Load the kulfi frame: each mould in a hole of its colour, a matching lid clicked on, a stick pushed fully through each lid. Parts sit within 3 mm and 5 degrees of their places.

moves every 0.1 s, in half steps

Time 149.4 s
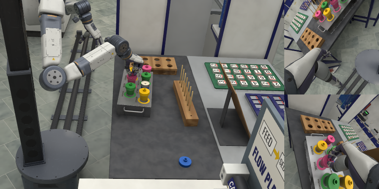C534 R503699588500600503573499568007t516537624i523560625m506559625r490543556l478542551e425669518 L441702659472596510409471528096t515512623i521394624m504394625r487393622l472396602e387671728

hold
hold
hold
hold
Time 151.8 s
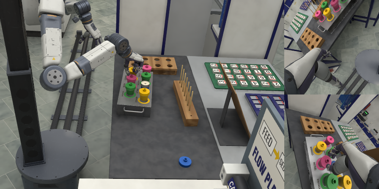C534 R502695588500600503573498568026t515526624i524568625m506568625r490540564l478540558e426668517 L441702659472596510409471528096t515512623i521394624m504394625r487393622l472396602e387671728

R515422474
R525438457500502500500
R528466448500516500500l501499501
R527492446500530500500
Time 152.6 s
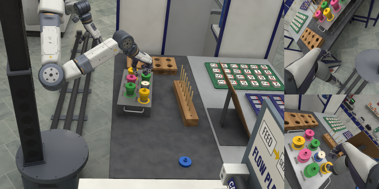C534 R514687566501600503590498544026t515526624i524568625m506568625r490540566l479539560e425665513 L440703659472596510409471528096t515512623i521394624m504394625r487393622l472396602e387671728

R554536402500536500500
R554536402500536500500
R554536402499536498500
R552536403499534498500
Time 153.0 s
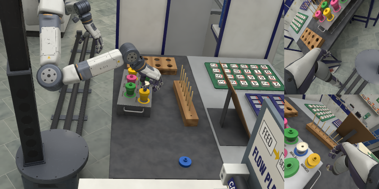C534 R525694546501600504598498521026t515526624i524568625m506568625r490540566l479539560e425666514 L441702659472596510409471528096t515512623i521394624m504394625r487393622l472396602e387671728

R552536403499534498500
R552536405499536498500
R552538405500536500500
R554536404500536500500
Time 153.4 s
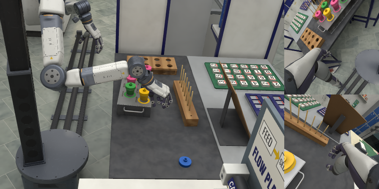C534 R535702527502600504600498497027t515526624i524568625m506568625r490540566l479539560e429667516 L441702659472596510409471528096t515512623i521394624m504394625r487393622l472396602e387671728

R554536402498536499500
R552534403498536499500
R552536405499534498500
R554534402499536498500
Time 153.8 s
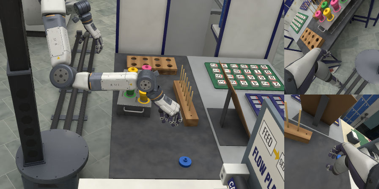C534 R546709507503600503596498473027t515526624i524568625m506568625r490540566l479539560e438666518 L441702659472596510409471528096t515512623i521394624m504394625r487393622l472396602e387671728

R554536402498536499500
R554534404498536499500
R553534406499534498500
R550532411499532498500
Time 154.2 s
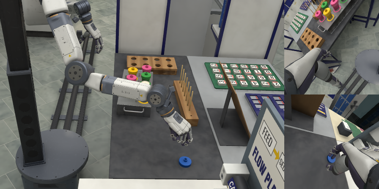C534 R556716488504600503587497451027t515526624i524568625m506568625r490540566l479539560e454662522 L441702659472596510409471528096t515512623i521394624m504394625r487393622l472396602e387671728

R538524432498526501500
R528514454498518501500
R514506477
hold
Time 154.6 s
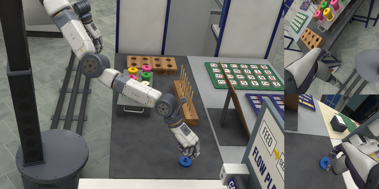C534 R562720477504600502580498440027t515526624i524568625m506568625r490540566l479539560e466655524 L441703659472596510409471528096t515512623i521394624m504394625r487393622l472396602e387671728

hold
hold
R502500499
hold
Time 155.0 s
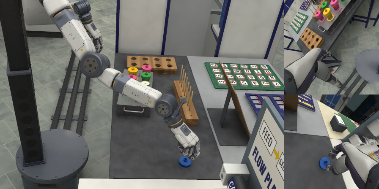C534 R562720477505600502580497440027t515526624i524568625m506568625r490540566l479539560e467655525 L441702659472596510409471528096t515512623i521394624m504394625r487393622l472396602e387671728

hold
hold
R500508500
R500518500
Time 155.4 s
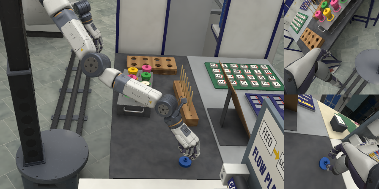C534 R562721477504600502580497440027t515526624i524568625m506568625r490540566l479539560e467654525 L441702659472596510409471528096t515512623i521394624m504394625r487393622l472396602e387671728

R500530500
R502536499
R504534499
R502526499498502499500
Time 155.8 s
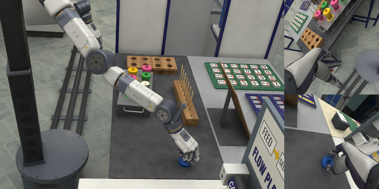C534 R562727477505600502580497440027t515526624i524568625m506568625r490540566l479539560e472651527 L441702659472596510409471528096t515512623i521394624m504394625r487393622l472396602e387671728

hold
hold
R499504498
Rt500505500i500494500m500494500
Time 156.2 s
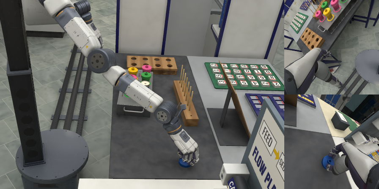C534 R562728477505600501579496439026t515526624i524568625m506568625r490540566l479539560e473651528 L440702659472596510409471528096t515512623i521394624m504394625r487393622l472396602e387671728

Rt500502500i500498500m500499500
Rt500506499i500497499m500497499r500500499l500500499
Rt501511498i499495499m500495498r500500497l500500497
Rt501514496i499494498m500493497l501500497
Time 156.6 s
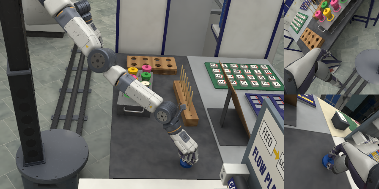C534 R562728477505600501579497439014t516534623i523562625m506562624r490540564l479539558e473650528 L440702659472596510409471528096t515512623i521394624m504394625r487393622l472396602e387671728

Rm500494498r500500497
R500498500t500508498i500496499m500496499r500500497l501501497
R500484500
R499466502r500500497
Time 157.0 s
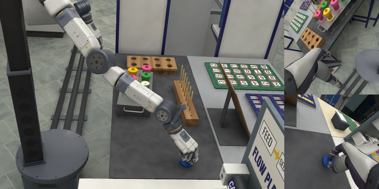C534 R562727477505600501579496439009t516537623i524561624m506561624r490540561l479540555e472651527 L441703659472596510409471528096t515512623i521394624m504394625r487393622l472396602e387671728

R494448514502498499500t500508498i499495499m499495499r500500497l500500498
R487436531502494499500l500500498
R476438560500490500500i499494499m500494498r500501497l500500498
R465450584500488500500t501509497m500494498l500501498
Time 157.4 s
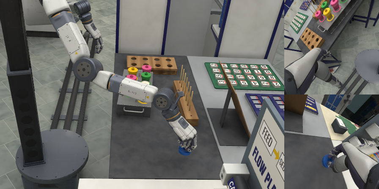C534 R559715485505600501582496443008t515537623i523559625m506560625r491540558l479540552e460659523 L441702659472596510409471528096t515512623i521394624m504394625r487393622l472396602e387671728

R458458601500486500500t501510497m500494498
R456458608502484499500
R457460605502484501500m500493498r499501499l500501499
R457460605502484501500
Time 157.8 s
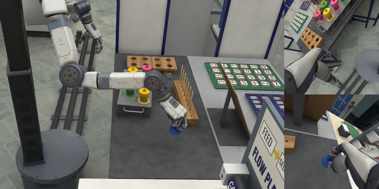C534 R550707506505600501587496451007t515537623i524559625m506559625r490541557l479541551e445668523 L441702659472596510409471528096t515512623i521394624m504394625r487393622l472396602e387671728

R459460605501484502500i499494498
R459460605500482500500t502511497r500502499
R459460605500484500500
R457460605502484501500
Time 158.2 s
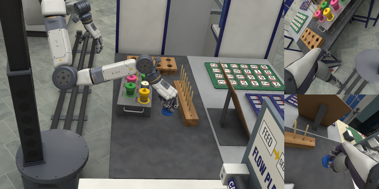C534 R542699526505600501592496461007t516537624i524559625m506559625r490543556l478542551e437672525 L441702659472596510409471528096t515512623i521394624m504394625r487393622l472396602e387671728

R457458607502484501500
R459460605501484502500
R461460604500484500500
R459460607501484502500
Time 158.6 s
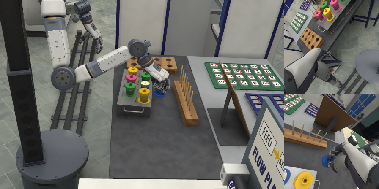C534 R533691547505600502596496471007t516537624i524559625m506559625r490543556l478542551e434675528 L441702659472596510409471528096t515512623i521394624m504394625r487393622l472396602e387671728

R459458605502484501500
R458460603500484500500e512506519
R458466603500482500500
R461478598501480502500
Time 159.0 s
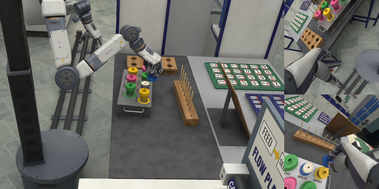C534 R525683567504600502598496482007t516537624i524559625m506559625r490543556l478542551e436676532 L441702659472596510409471528096t515512623i521394624m504394625r487393622l472396602e387671728

R466510581502484501500
R475546562
R485562534
R494554514
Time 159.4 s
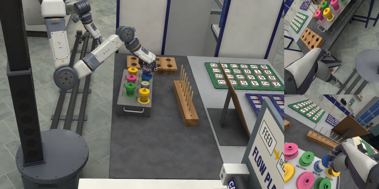C534 R520691578504600503599497488007t516537624i524559625m506559625r490543556l478542551e433679537 L441702659472596510409471528096t515512623i521394624m504394625r487393622l472396602e387671728

R499532502
R500514500
hold
Rt503511496m500493497
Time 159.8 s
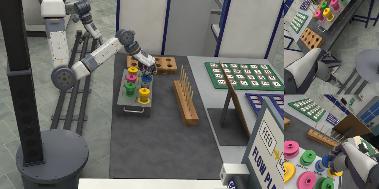C534 R520694578504600504599497488007t516537624i524559625m506559625r490543556l478542551e430680538 L441702659472596510409471528096t515512623i521394624m504394625r487393622l472396602e387671728

hold
hold
hold
R498512499496500499500
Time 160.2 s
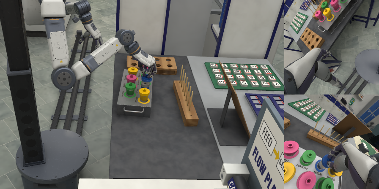C534 R520694578504600503599497488007t517537624i524559625m507558625r490543556l478542551e430680538 L441702659472596510409471528096t515512623i521394624m504394625r487393622l472396602e387671728

R494522500492500500500
R494530500
R496528501
R498528501
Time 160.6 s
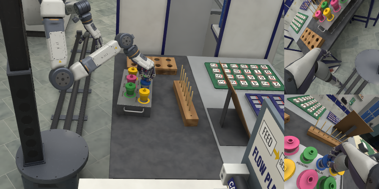C534 R519700578503600500599497488007t517537624i524559625m507558625r490543556l478542551e428680538 L441702659472596510409471528096t515512623i521394624m504394625r487393622l472396602e387671728

R500528500
R500528500
R499534498
R499542498
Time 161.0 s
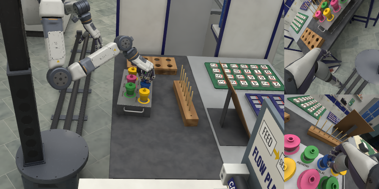C534 R519702578505600500599495488007t517537623i524560625m507558625r490543556l478542551e427680538 L440702659473596510408471528096t515512623i521394624m504394625r487393622l472396602e387671728

R501548498t499511496m499495497
R501550498
R501546498
R501532496
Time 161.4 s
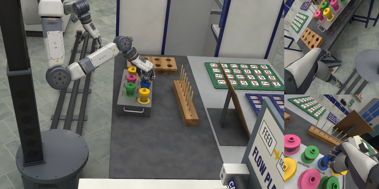C534 R519702579506600501599494488007t517538622i524560625m506559624r490543556l478542551e426680538 L439702659473596510408471528096t515512623i521394624m504394625r487393622l472396602e387671728

R503516495
R503498497e508498493
R501484498
R500482500
